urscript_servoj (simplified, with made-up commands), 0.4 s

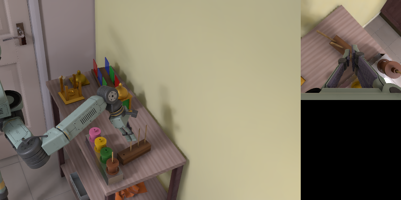R joints 91 105 -69 105 -92 91 58, 671 -333 135, 35 -29 -89, -67 -75 -2, 4. Torso joints 574. Base. Camera 117 -1295 1288, 42 64 -64, 87 -49 8
servoj([1.5955, 1.8347, -1.2103, 1.8374, -1.6069, 1.5802, 1.0164])
rq_move(247)
set_torso([0.574])
set_base([0.000, 0.000, 0.0000])

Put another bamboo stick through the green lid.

servoj([1.6092, 1.9150, -1.1072, 1.7565, -1.5061, 1.6611, 0.9529])
rq_move(255)
set_base([0.000, 0.000, -0.0001])
